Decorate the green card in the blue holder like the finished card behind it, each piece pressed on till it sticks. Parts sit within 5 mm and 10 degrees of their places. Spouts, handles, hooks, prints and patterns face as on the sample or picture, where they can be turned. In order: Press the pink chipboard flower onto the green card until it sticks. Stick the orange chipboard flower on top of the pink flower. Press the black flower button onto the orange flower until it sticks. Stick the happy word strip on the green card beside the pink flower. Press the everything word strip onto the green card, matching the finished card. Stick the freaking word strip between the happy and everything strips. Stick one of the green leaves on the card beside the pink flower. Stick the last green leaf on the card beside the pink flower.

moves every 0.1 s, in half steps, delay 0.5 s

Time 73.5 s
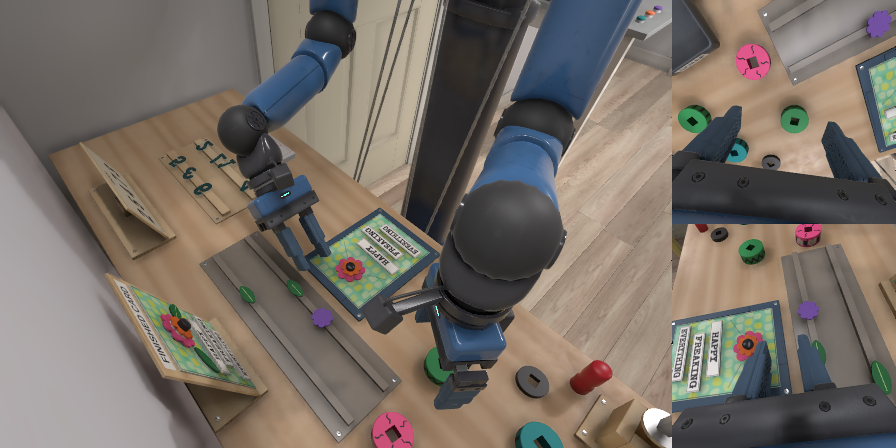C548 R493626337549568445425500434033e497579442 L534613295500600499493501600094e572577363

hold
hold
R504510498500498500500
R506522498
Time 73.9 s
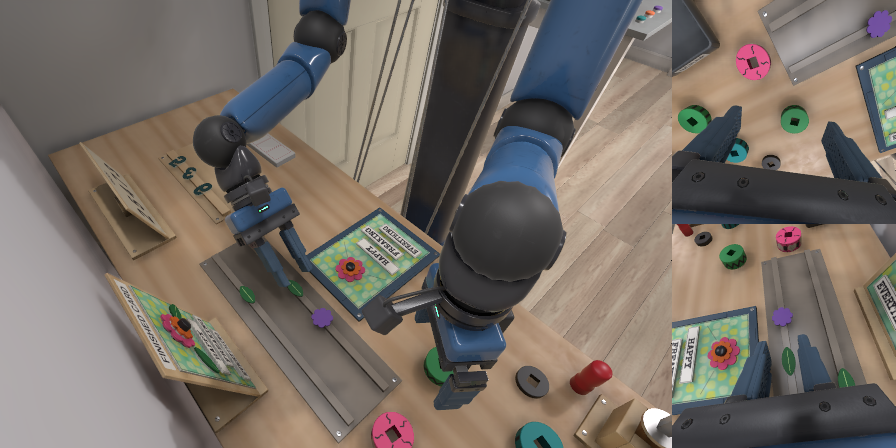C548 R488626332548568445425500434033e494578436 L534613295500600499493501600094e572577363

R504528500500498500500
R500530500
R500522500
R500512502
hold
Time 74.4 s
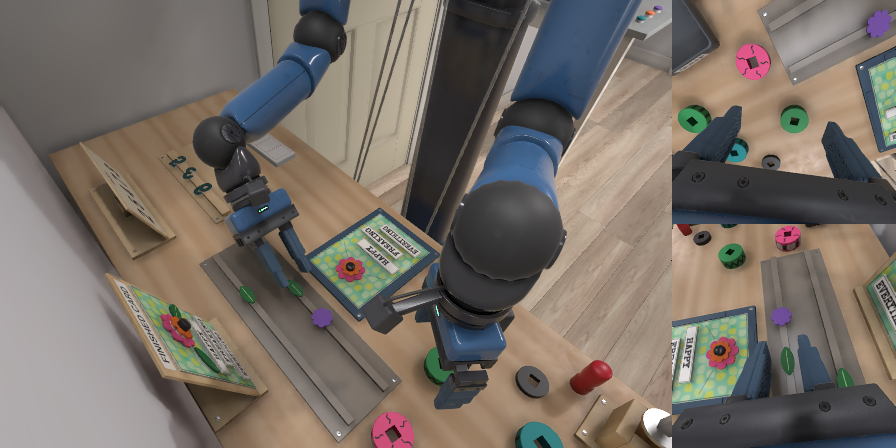C548 R488628332549568445425500434033e494577436 L534613296500600499493501600094e572577363

hold
R500500500500500500481
hold
hold
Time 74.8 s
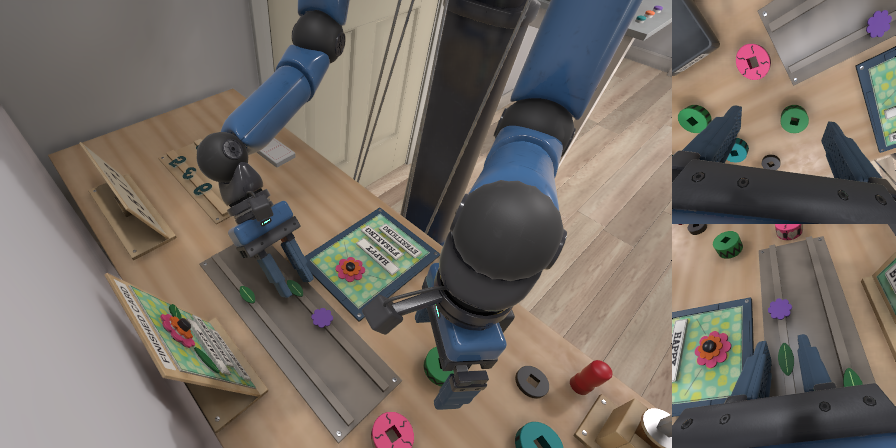C548 R489633332549568446426500433033e494577435 L534613295500600499493501600094e572577363

hold
hold
hold
hold
R500500500500500500495
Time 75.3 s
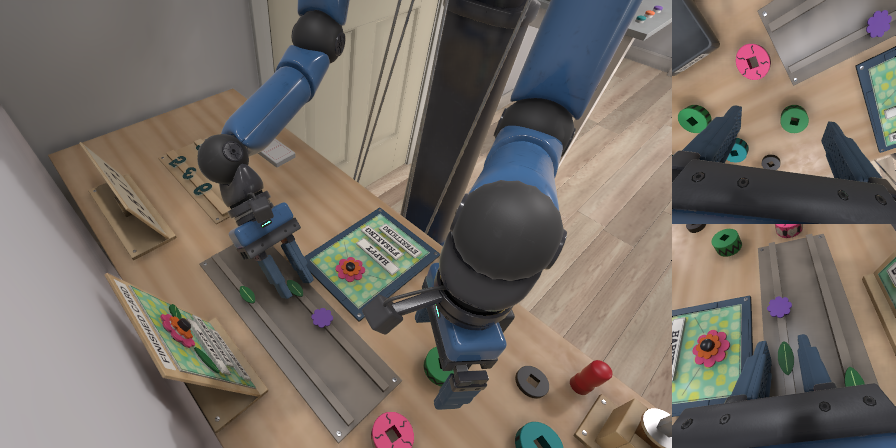C548 R489634332549568446426500433020e494577435 L534613295500600499493501600094e572577363

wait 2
R500490500
R504480502500498500500
R518472505500492500500
R534468508500484500500
R555474511500476500500
R569486514500470500500
R575496516500466500500
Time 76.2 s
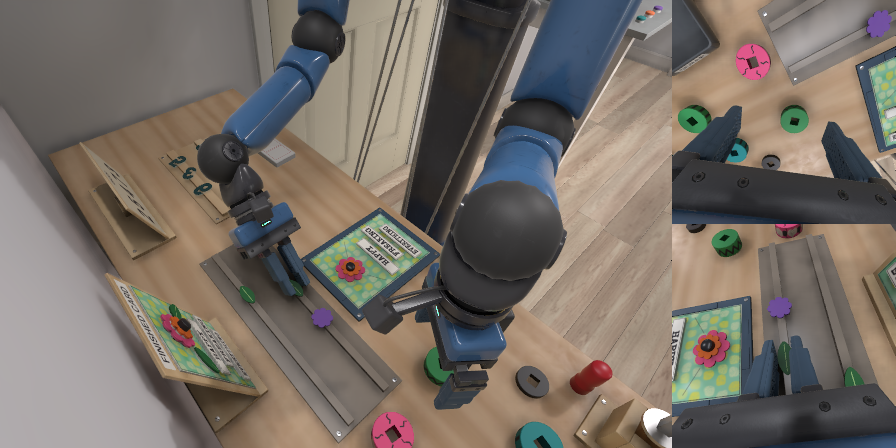C548 R489632332549568446426500433018e494577435 L534613295500600499493501600094e572577363

R575498516500466500500
R573500516500466498500
R571502516500468498500
R561506515500472500500
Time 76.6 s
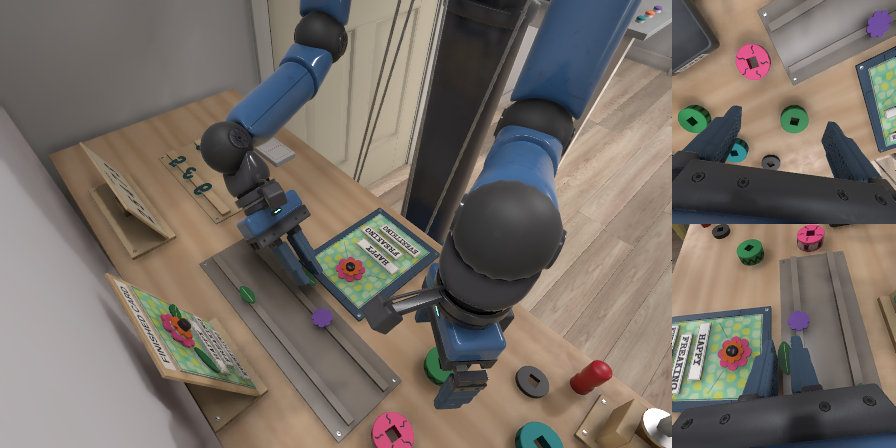C548 R498627334556568453436500423018e496577435 L534613296500600499493501600094e572577363

R549510511500478500500
R530514508500486500500
R512516503
R504510502
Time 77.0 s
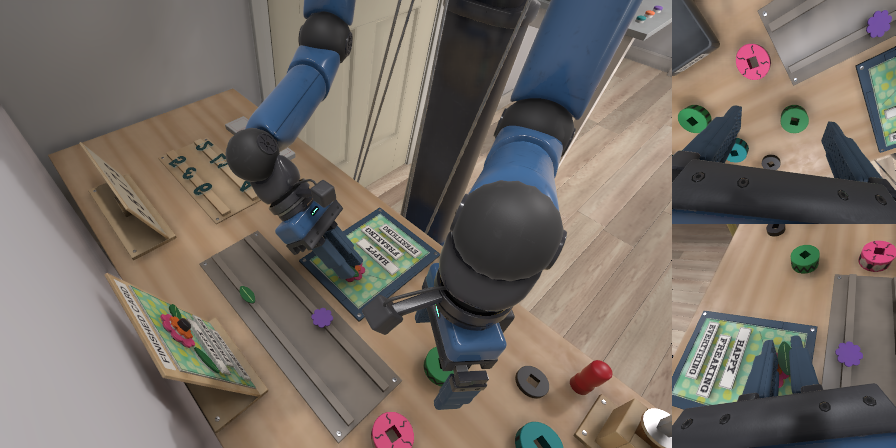C548 R516627338567568471460500408018e498577432 L534613295500600499493501600094e572577363

R500502500
hold
hold
R500506500
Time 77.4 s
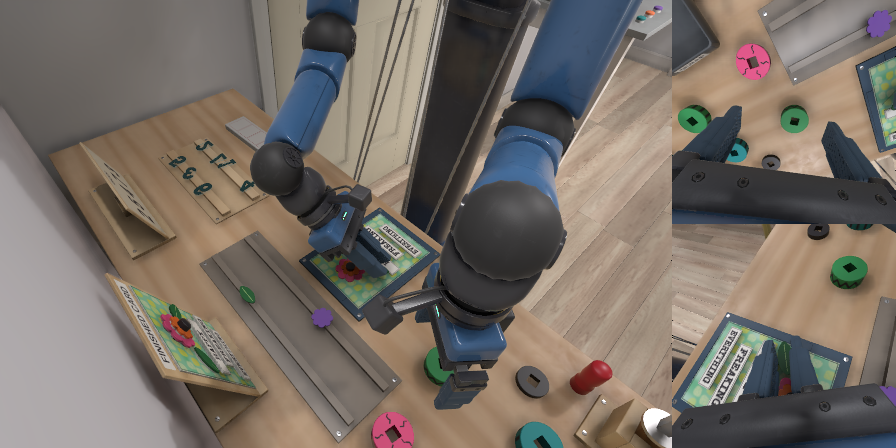C548 R524630340570568479471500404018e499576430 L534613295499600499493501600094e572577363

R500512500
R500516500
R500518500
R500514500
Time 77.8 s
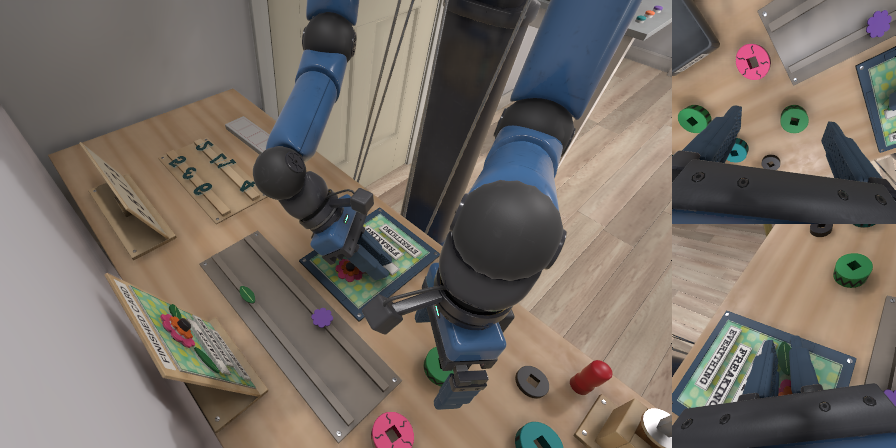C548 R524630340570568479471500404018e499576430 L534613296500600499493501600094e572577363

R500506500500498500510
R500502500500498500504
hold
hold
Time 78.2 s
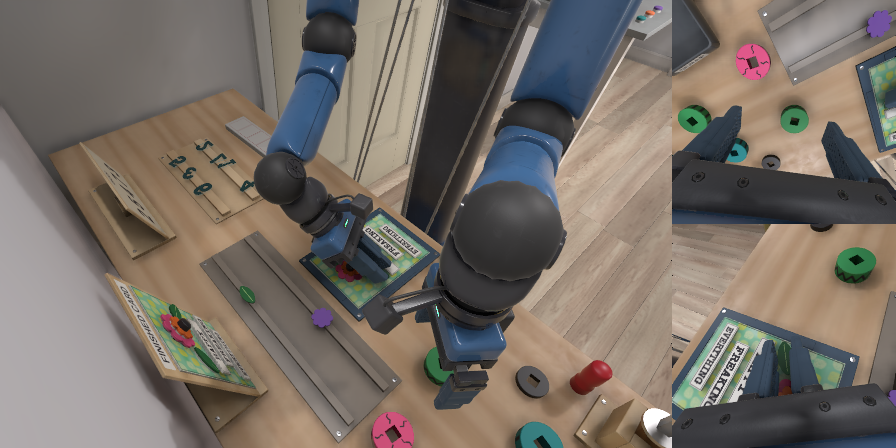C548 R524634340570568479471500404018e499576429 L534613295500600499493501600094e572577363

hold
hold
hold
hold
hold
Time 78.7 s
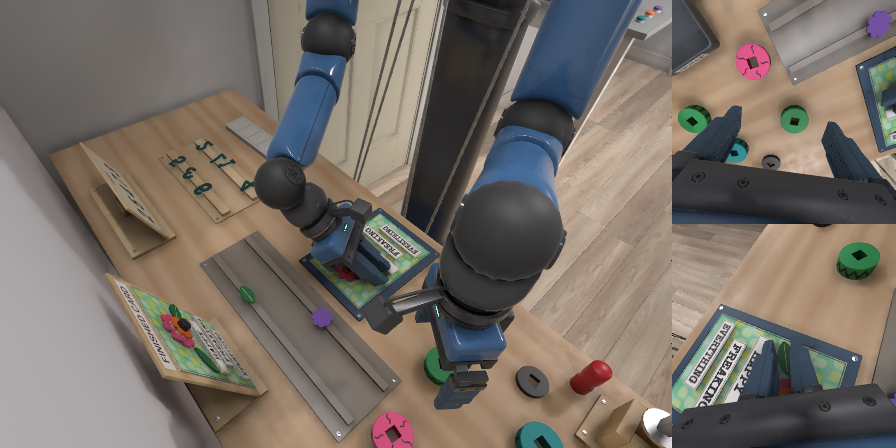C548 R524635340570568479472500404018e499576428 L534613295500600499493501600094e572577363

hold
R500490500
R500482500500500500478
R500488502
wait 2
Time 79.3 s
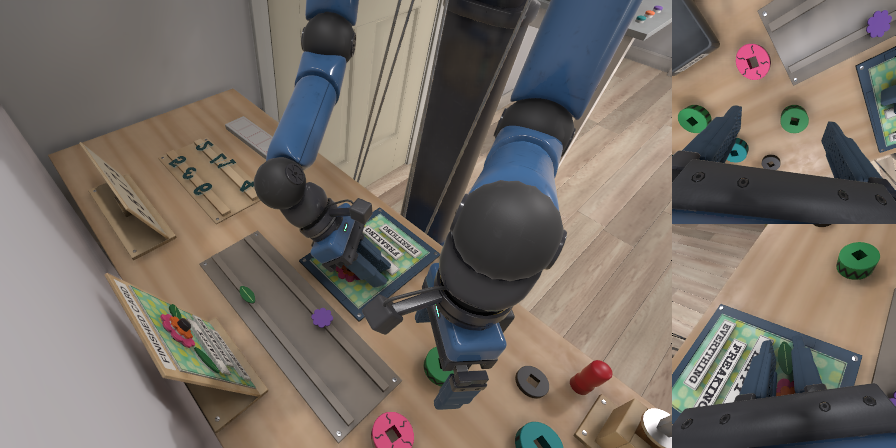C548 R524635340570568479472500404022e499576428 L534613295500600499493501600094e572577363

hold
hold
hold
R500506500
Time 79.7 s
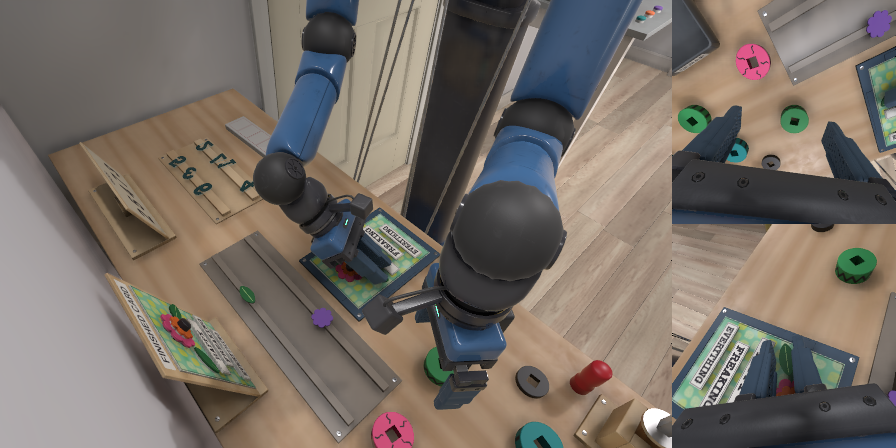C548 R524633340570568479472500404014e499576429 L534613295500600499493501600094e572577363

R500514500
R502516500
R504518502
R504520504
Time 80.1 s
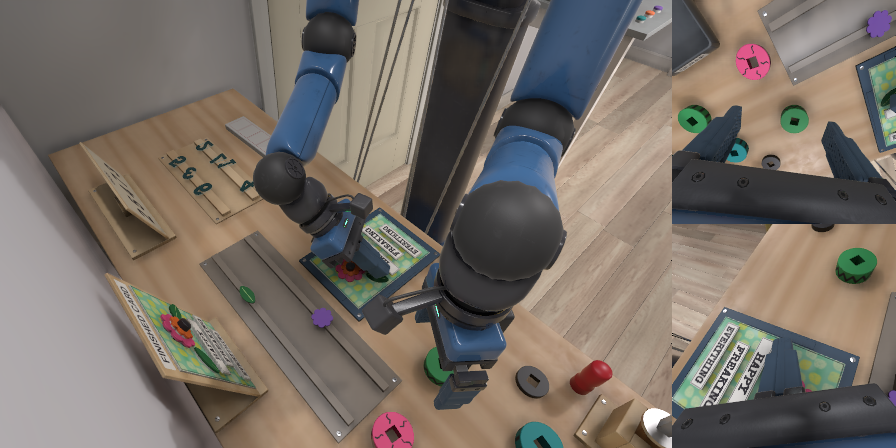C548 R524633340570568479472500404000e499576429 L534613295500600499493501600094e572577363

hold
hold
hold
R498506506
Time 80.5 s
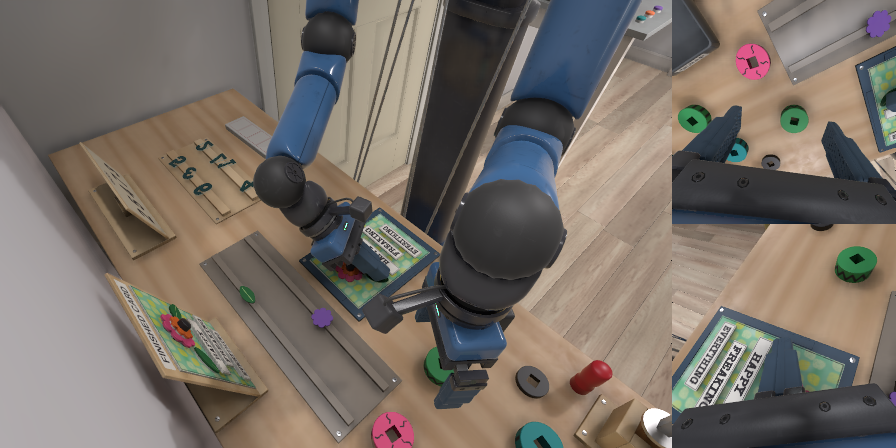C548 R524634339571568478472499404000e499575428 L534613296499600499493501600094e572577363

R496492506
R490474501502504502500
R478460497500508502533
R449466491500514500500
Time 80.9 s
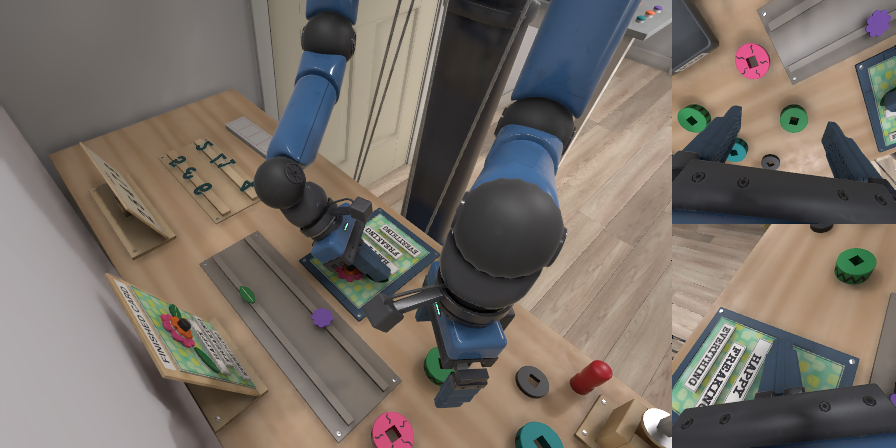C548 R524634339571567478472499404000e499575428 L534613296499600499493501600094e572577363

R423478486500522500500
R409490481500528500500
R403498479502530500500
R401500479502528502500
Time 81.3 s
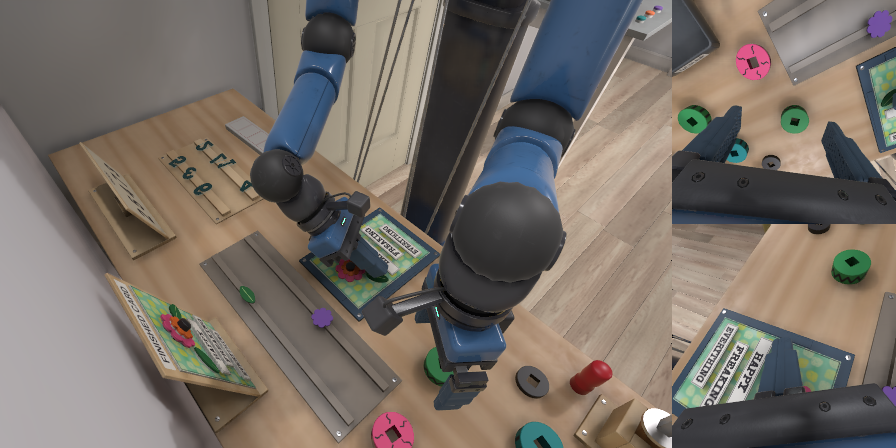C548 R520628339569568476467500405000e499576430 L534613295499600499493501600094e572577363

R403500479500528502500
R403500479500530502500
R407500481500528502500
R419500484500524502500
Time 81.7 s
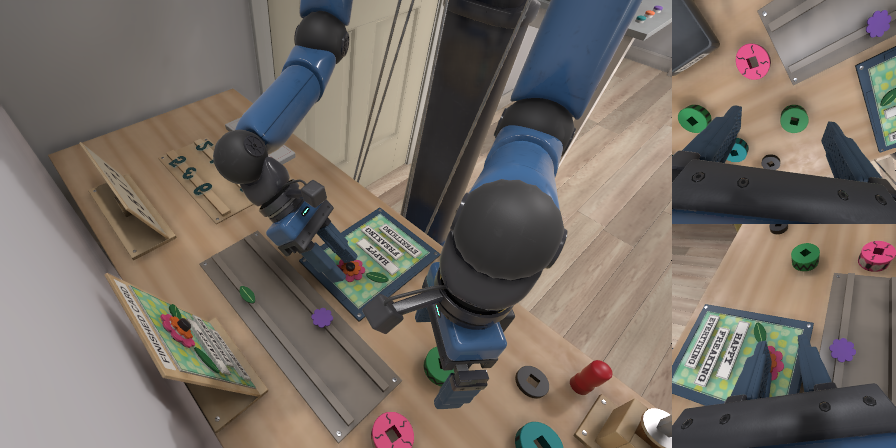C548 R502626336564568464451500413033e494576430 L534613296499600499493501600094e572577363

R433502488500520502500
R455500490500514500500
R476500495500508500500
R488500497
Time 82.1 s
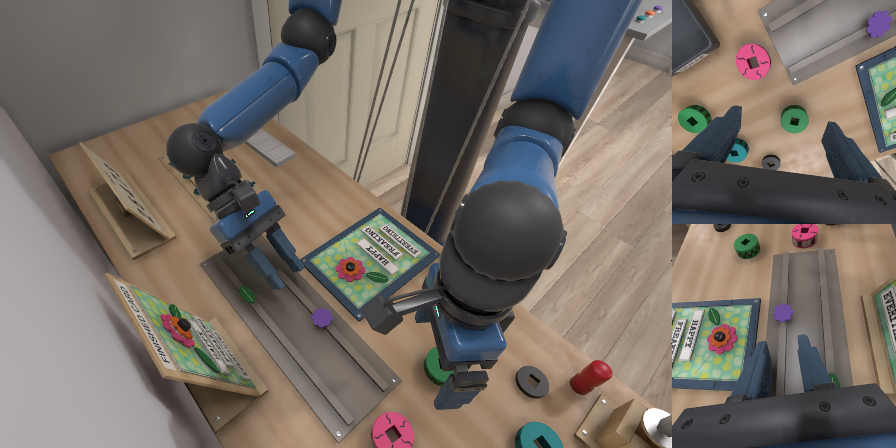C548 R480626331554569452433500426033e488574428 L534613296499600499493501600094e572577363

hold
hold
hold
R504510500
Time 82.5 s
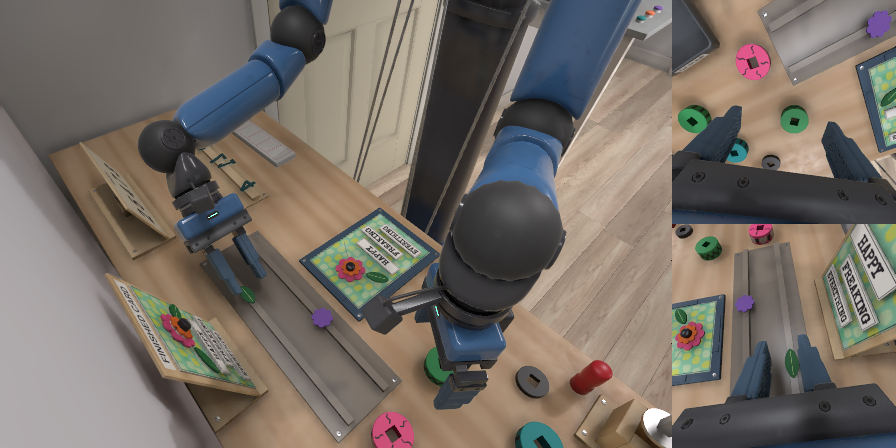C548 R470627329548569446425500434033e485573427 L534613295500600499493501600094e572577363

R506520498
R504526498
R502530500
R500524502
R500512500
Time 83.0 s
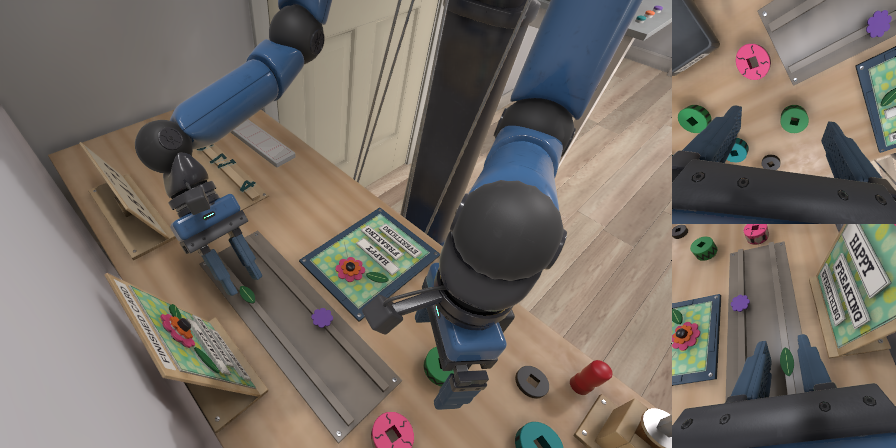C548 R469627329548569446425500434033e484573426 L534613295500600499493501600094e572577363

hold
hold
R500500500500500500481
hold
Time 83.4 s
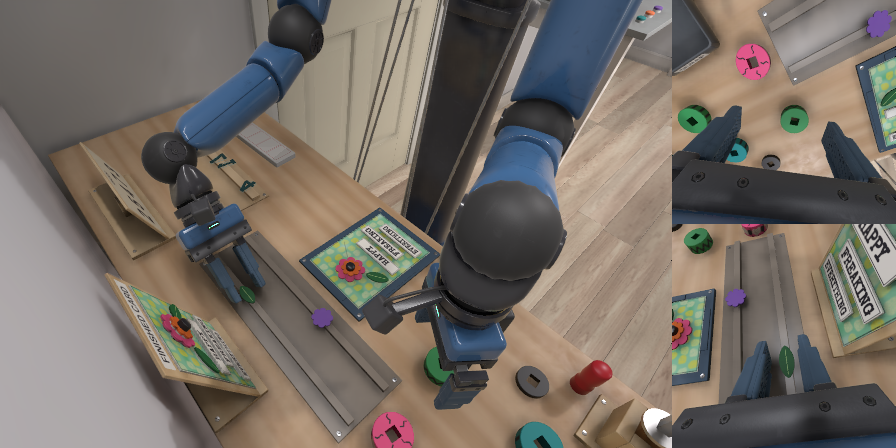C548 R470633328548569446425500434033e484572425 L534613295500600499493501600094e572577363

hold
hold
hold
hold
hold
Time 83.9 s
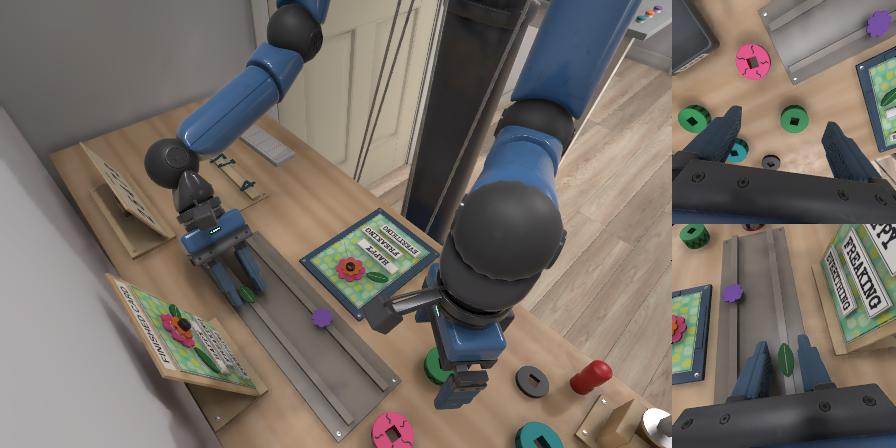C548 R470634328548569446425500434033e483572425 L534613295499600499493501600094e572577363

R500500500500500500495
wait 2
R500488502
R504478504
R519470513500508500500
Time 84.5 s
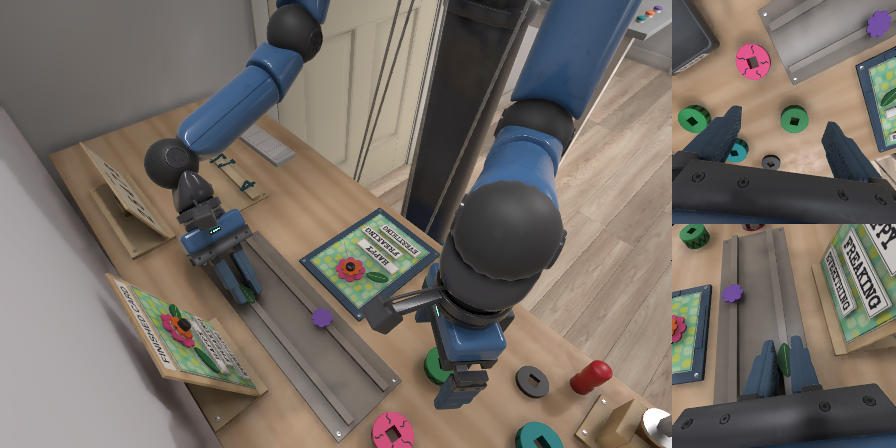C548 R470634328548569446425500434018e483572425 L534613295500600499493501600094e572577363

R539466524500516500500
R560476537500524500500
R577490548500530500500
R585498554500534500500
R583500554500536500500
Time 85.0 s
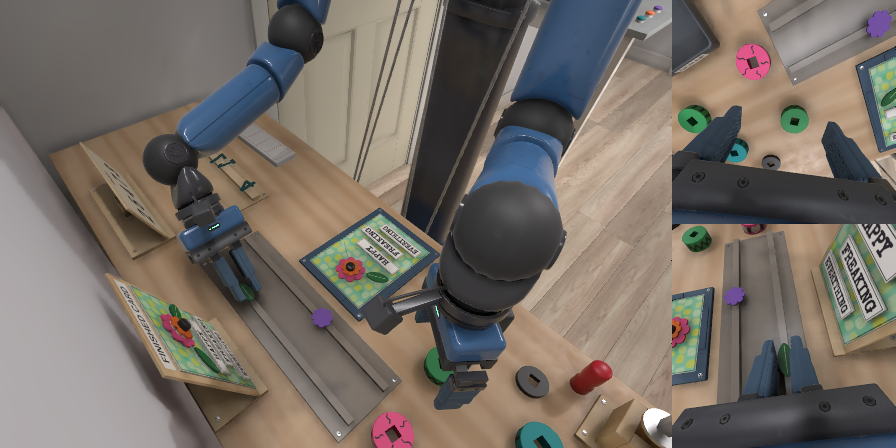C548 R471631329547569446425500434018e486574428 L534613295500600499493501600094e572577363

R581502554500534500500
R579502552498532498500
R569506546498530498500
R556510537500524500500
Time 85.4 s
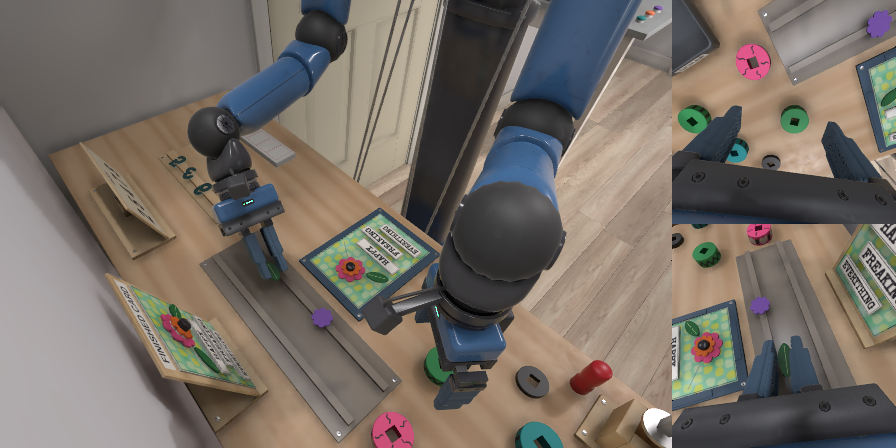C548 R485627338535570438413500451018e501580449 L534613295500600499493501600094e572577363

R533514522500514500500
R515518509
hold
R500504500
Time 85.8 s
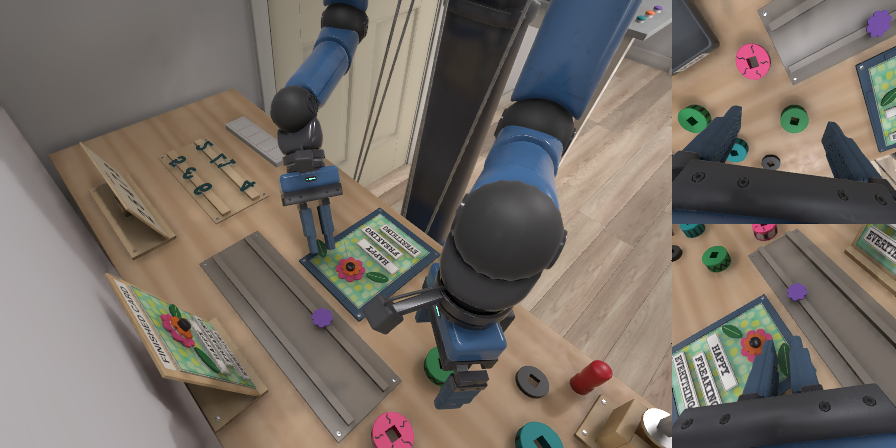C548 R502627349518570430403500475018e507580470 L534613296500600499493501600094e572577363

hold
hold
R502506500
R502514498500502498500
